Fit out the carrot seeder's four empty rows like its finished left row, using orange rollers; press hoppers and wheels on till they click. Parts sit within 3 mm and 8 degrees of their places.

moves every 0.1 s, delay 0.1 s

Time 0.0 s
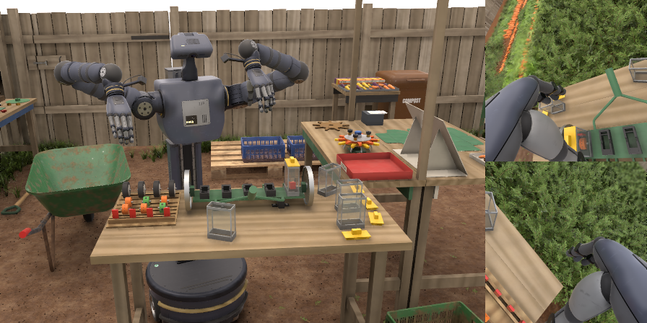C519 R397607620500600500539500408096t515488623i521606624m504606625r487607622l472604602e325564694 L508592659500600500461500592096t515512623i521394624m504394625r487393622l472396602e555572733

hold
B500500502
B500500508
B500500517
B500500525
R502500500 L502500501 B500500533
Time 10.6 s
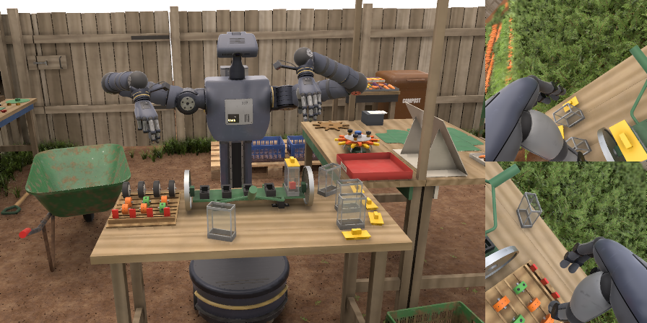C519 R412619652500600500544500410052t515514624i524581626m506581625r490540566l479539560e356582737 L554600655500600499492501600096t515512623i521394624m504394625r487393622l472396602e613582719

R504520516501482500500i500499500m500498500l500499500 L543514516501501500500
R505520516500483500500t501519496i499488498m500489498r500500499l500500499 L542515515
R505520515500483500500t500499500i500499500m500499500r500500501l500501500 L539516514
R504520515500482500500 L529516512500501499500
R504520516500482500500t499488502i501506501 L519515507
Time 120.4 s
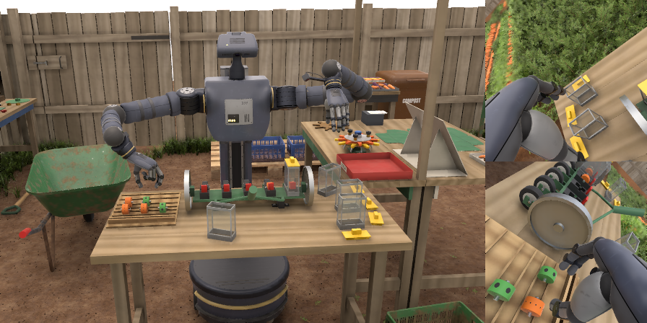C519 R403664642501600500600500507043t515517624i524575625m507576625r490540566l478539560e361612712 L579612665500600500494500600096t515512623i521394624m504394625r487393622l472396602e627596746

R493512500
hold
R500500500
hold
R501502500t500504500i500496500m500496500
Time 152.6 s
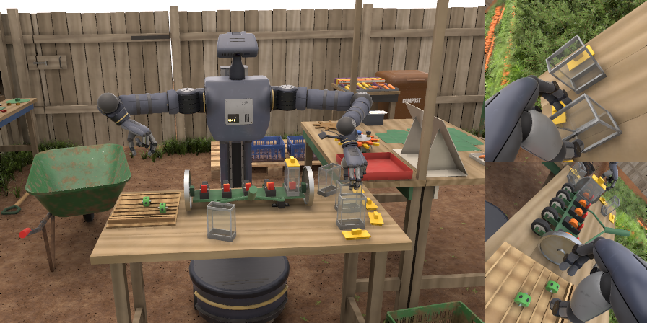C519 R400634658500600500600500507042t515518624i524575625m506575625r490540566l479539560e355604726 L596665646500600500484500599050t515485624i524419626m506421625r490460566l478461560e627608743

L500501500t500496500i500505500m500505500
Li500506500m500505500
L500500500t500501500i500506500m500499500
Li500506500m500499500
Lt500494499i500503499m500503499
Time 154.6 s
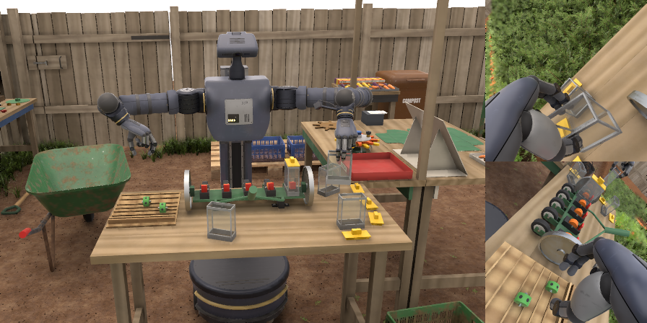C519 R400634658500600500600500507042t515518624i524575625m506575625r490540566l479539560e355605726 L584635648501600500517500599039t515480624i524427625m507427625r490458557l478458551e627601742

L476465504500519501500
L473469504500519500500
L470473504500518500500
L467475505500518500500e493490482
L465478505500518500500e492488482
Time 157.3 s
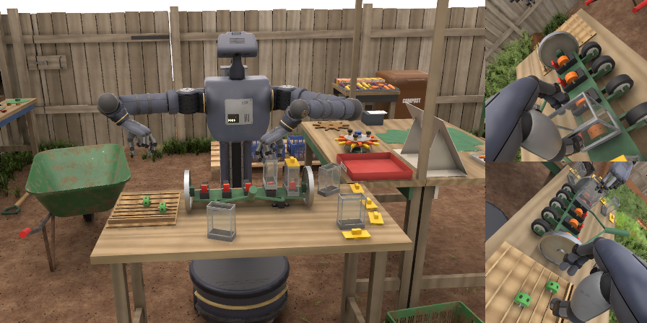C519 R400634658500600500600500507042t515518624i524575625m506575625r490540566l479539560e355605726 L521643658500600500600500506039t516481624i524427625m507427625r490457556l478458551e607606705

L499500500499499499500
L499501500498499499500
L500502501
L500503501
L500503500
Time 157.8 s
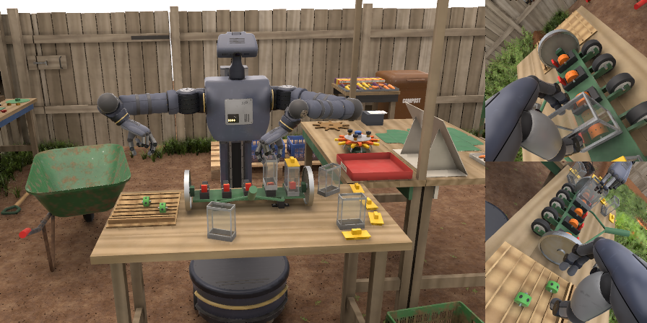C519 R400634658500600500600500507042t515518624i524575625m506575625r490540566l479539560e355605726 L521644658501600498600499507039t516481624i524427625m507427625r490457556l478458551e607606705

L500503500
L500503500
L500504500
L500504500
hold
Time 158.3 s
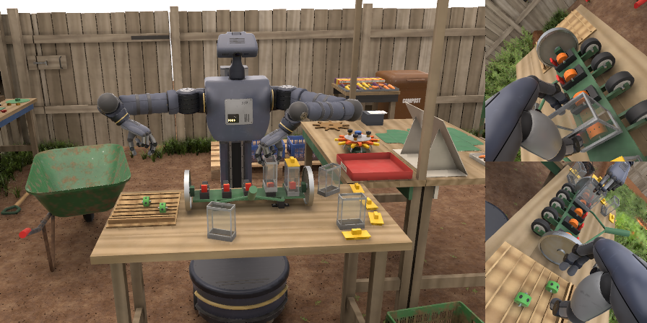C519 R400634658500600500600500507042t515518624i524575625m506575625r490540566l479539560e355605726 L521646658501600498600499507039t516481624i524427625m507427625r490457556l478458551e607607705

hold
L500500500
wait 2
L500504501t503466489i498517496m499517494
L500507501t503464488i498518495m499518493
L501509500
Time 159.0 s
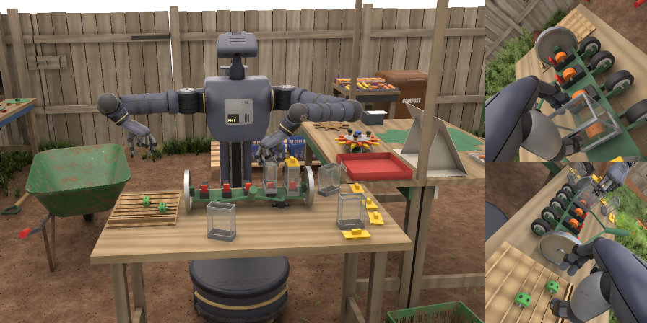C519 R400634658500600500600500507042t515518624i524575625m506575625r490540566l479539560e355605726 L521648658501600498600499507038t516480624i524427625m506427625r490457556l478458551e607608705

L500509500
L500510500
L500510500
L501513501
L501518500
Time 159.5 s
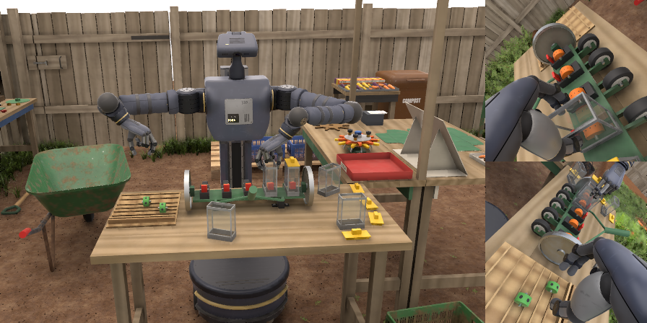C519 R400634659500600500600500507042t515518624i524575625m506575625r490540566l479539560e355605726 L521651658501600497600499507038t516480624i524428625m506428624r490457556l478458551e607610706

L501519500
L501520500
hold
L502518500
R500500498 L502512500
L501506500
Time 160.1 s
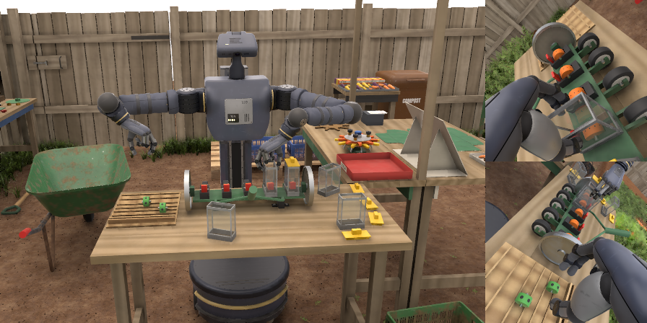C519 R399634659500600500600500507042t515518624i524575625m506575625r490540566l479539560e355605726 L521652658501600497600499507038t515481624i524429624m506429623r490457556l478458551e607611706

R501500497 L502501500
L502497500
L501497500
Lt503464488i498518496
hold
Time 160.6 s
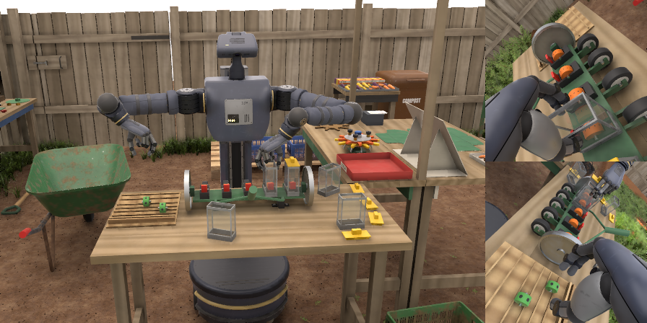C519 R399634658500600500600500506042t515518624i524575625m506575625r490540566l479539560e355605726 L521651658501600498600499507038t516481624i524428625m506428624r490457556l478458551e607610705

hold
L501499500t502472492i498514496m499513496
Lt500490499i499505499m500505499
Lt500501500i500499500m500499500
Lt500502500i500498500m500498500
Lt500503500i500497500m500497500
Lt500504500i500497500m500497500
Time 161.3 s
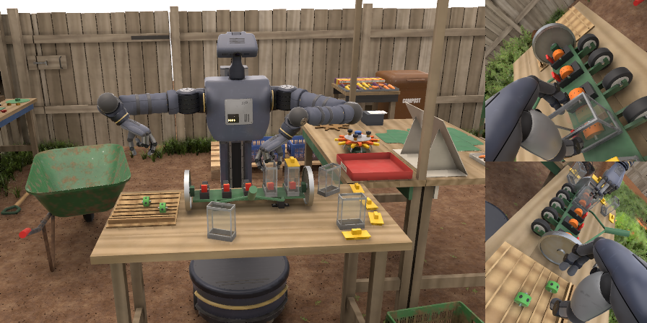C519 R400634658500600500600500507042t515518624i524575625m506575625r490540566l479539560e355605726 L521651658501600498600499507043t516483624i524425625m506425625r490457556l478458551e607610706

Lt500511500i500488500m500488500r500502503l500502504
L500499500r500501503l500501503
L500493500t499506500m500492500r500502506l501502506
L499484500i500498500m500498500r500500504l501501504e500490499
L496476496500498500500r500500504l500500503
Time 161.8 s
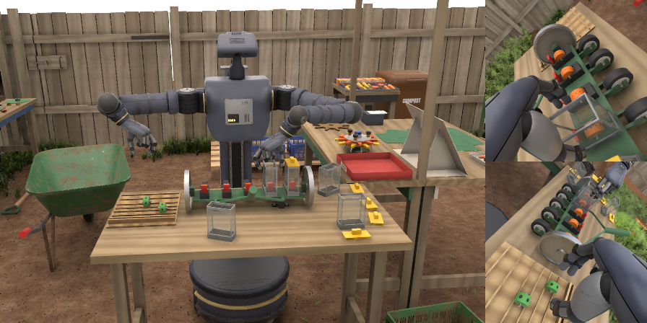C519 R400634658500600500600500507042t515518624i524575625m506575625r490540566l479539560e355605726 L521649658501600498600499507066t515494624i524413625m506413625r490459561l478461556e607610706

R500500501 L492473490500495500500r500500502l500500502
L486480481500490500500r500500502
L482491473500486500500
L478499468500483500500r500500501l501500501
L477502466500482500500r500501501e477493481
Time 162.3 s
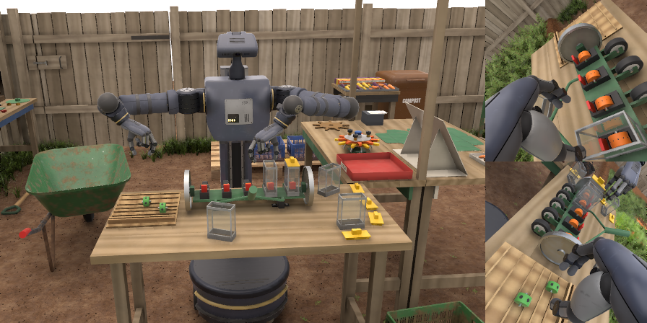C519 R400634658500600500600500507042t515518624i524575625m506575625r490540566l479539560e355605726 L514639649501600499597499524066t515494624i524413625m506413625r490459565l478461559e601604700

L476504466500482500500e476492482
L476505467500482501500r500501501e474494482
L476507467499482501500e473495483
L477508466499482500500
L477508465499481500500
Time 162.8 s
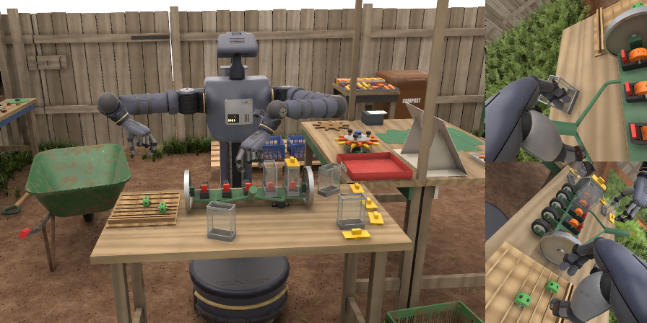C519 R400634658500600500600500507042t515518624i524575625m506575625r490540566l479539560e355605726 L501642630501600500583499555066t515494624i524413625m506413625r490460566l479461559e587600690

L476507466499481500500
L476507466499482500500
L476508466499482500500
L476508466500482500500
L477509467500482500500
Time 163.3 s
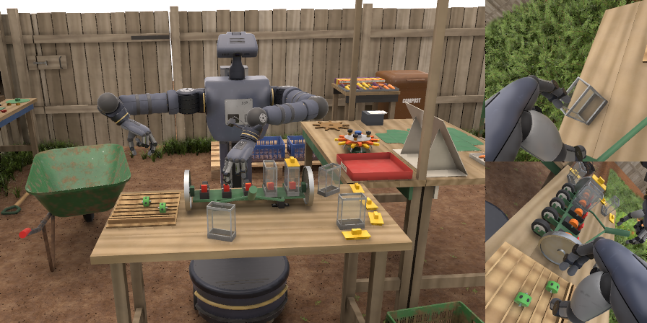C519 R400634658500600500600500507042t515518624i524575625m506575625r490540566l479539560e355605726 L487645612501600500560499580066t515494624i524413625m506413625r490460566l479461559e567599681

L478510468499482500500
L480511470499484500500
L485513479499488500500
L491514487499493500500
L497509494499497500500
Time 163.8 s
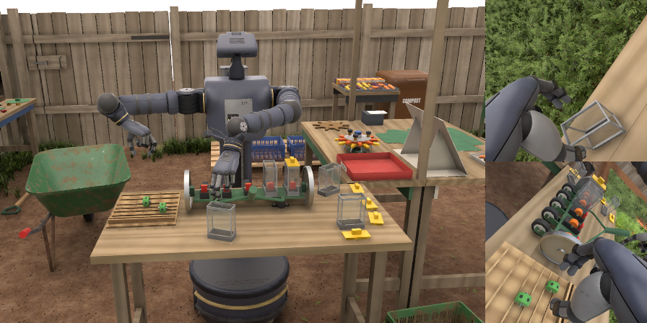C519 R399634658500600500600500507042t515518624i524575625m506575625r490540566l479539560e355605726 L477651597500600501536499593066t515494624i524413625m506413625r490460566l479461559e541602679

L500503498
hold
hold
R500500500 L500512501500499500500t500496500i500504500m500504500e500502500
L500524501t500495500i500505500m500505500
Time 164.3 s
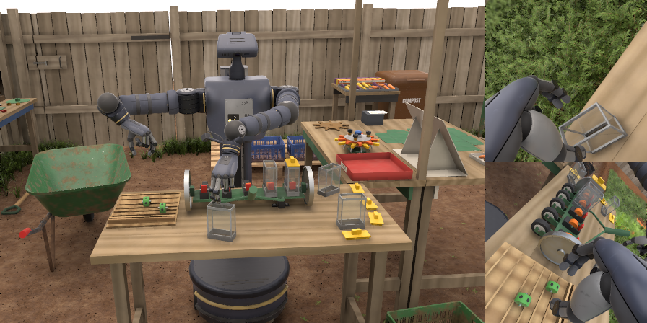C519 R400634658500600500600500507042t515518624i524575625m506575625r490540566l479539560e355605726 L476653596500600500534500594065t515493624i524413625m506413625r490460566l479461559e538603679

L500527501500499500500i500505500m500505500
L500523500t500496500i500505500m500505500
L500515500t500496500i500505500m500505500
L500508500t500496500i500505500m500505500
L500503500t500496500i500505500m500505500
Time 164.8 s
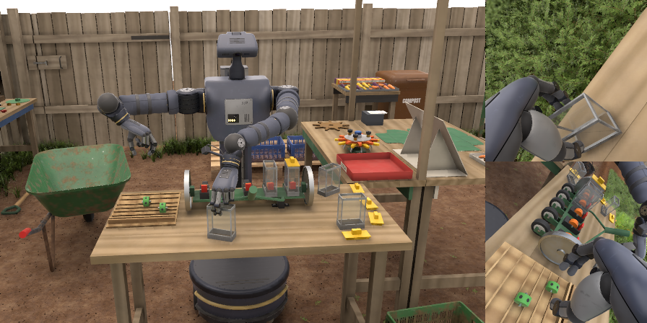C519 R400634658500600500600500507042t515518624i524575625m506575625r490540566l479539560e355605726 L476665596500600500533500595050t515487625i524422625m506422625r490460566l479461559e538609679

Lt500496500i500505500m500505500
Lt500496500i500505500m500505500
Lt500496500i500505500m500505500
Lt500495499i500502499m500501499
Lt501485497i499506498m500505498r500499498l500500498
Lt502475495i499510498m500509497r500500497
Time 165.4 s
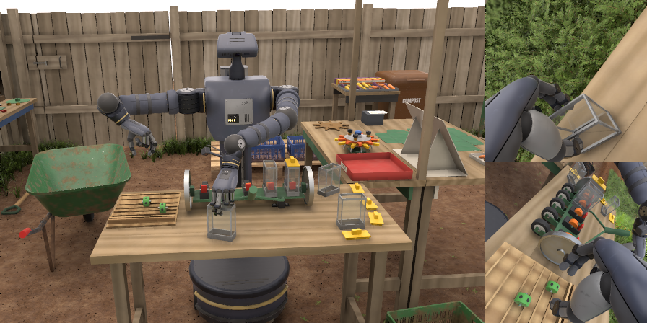C519 R400634658500600500600500507042t515518624i524575625m506575625r490540566l479539560e355605726 L476665596500600500533500595041t515484625i524428626m506427625r490460566l479461559e537609679

Lt502474494i499512498m500512497r500500497l501500497
Li499514497m499513496r500500497
Li498515497m499514496r500500497l501499498
L501498500t502475494r500500497l500500498
L501492500t502474493r500500497l500500498
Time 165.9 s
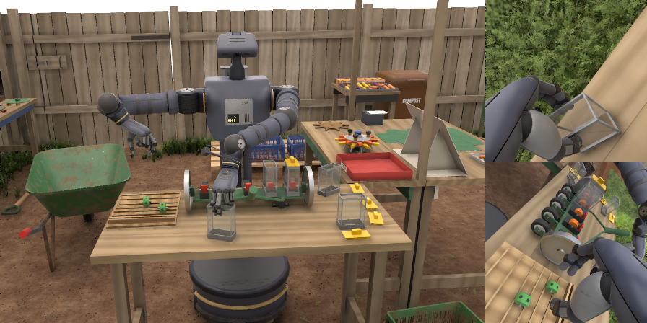C519 R400634658500600500600500507042t515518624i524575625m506575625r490540566l479539560e355605726 L476665596500600500533500595039t515481624i524428625m506427625r490460562l479460556e537609679

L500483501
L501471503500503500500r500499497l500499498
L502462506500506500500
L504459511500510500500
L506460515500514500500r500499499l500499498
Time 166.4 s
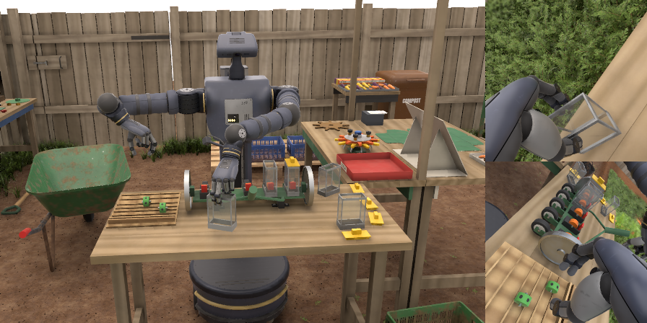C519 R400634658500600500600500507042t515518624i524575625m506575625r490540566l479539560e355605726 L476654597500600500537500593038t515481624i523428626m506428625r490459558l479460553e541604679

L507461517500517500500
L507462518500518500500
L507462518501517500500r499499499
L507462519501517500500e515485503
L508465523501517501500e519486504
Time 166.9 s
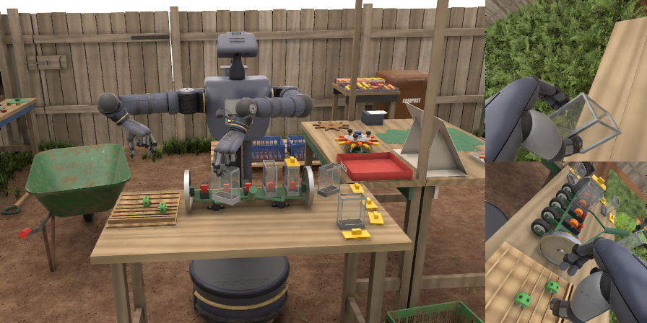C519 R400634658500600500600500507042t515518624i524575625m506575625r490540566l479539560e355605726 L480633606501600500563500578038t515481624i523428626m506428625r490458556l478459551e553596679

L511470528500516501500
L514483534500516500500
L516497539501517500500
L516508541501518500500
L516514541501518500500e532513509
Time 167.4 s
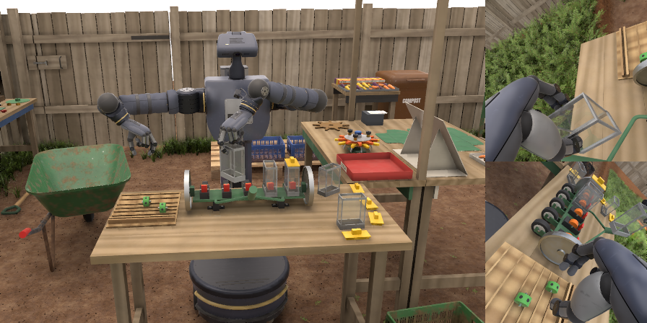C519 R400634658500600500600500507042t515518624i524575625m506575625r490540566l479539560e355604726 L486621623500600499584500554038t515481624i523428626m506428625r490458556l478459551e568593682

L516516542501517500500e530513510
L516516543501517500500e530515512
L515516542501518500500
L515518540501517500500
L513523534501514500500
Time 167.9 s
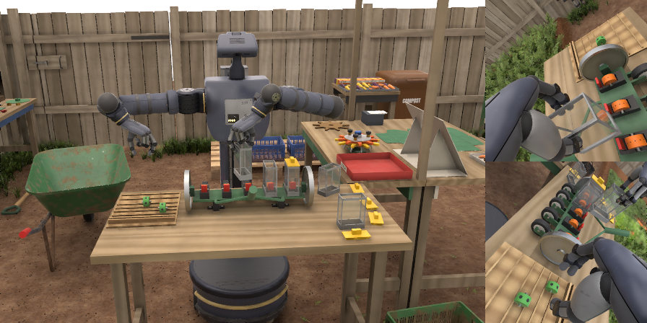C519 R400634658500600500600500507042t515518624i524575625m506575625r490540566l479539560e355605726 L495628646500600499597500523038t515481624i523428626m506428625r490458556l478459551e585601688

L509528525501511500500
L505529515501506500500
L502526506501502500500
L500515502
L500505500
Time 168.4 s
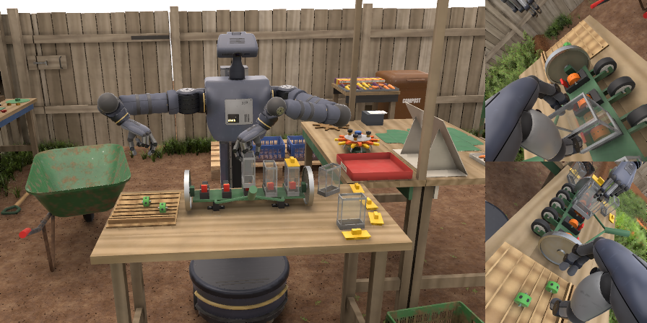C519 R400634658500600500600500507042t515518624i524575625m506575625r490540566l479539560e355605726 L500642657500600499600500506038t515481624i523428626m506428625r490458556l478459551e592610693

hold
hold
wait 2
L499500500500500499500
L499501500
L499502501
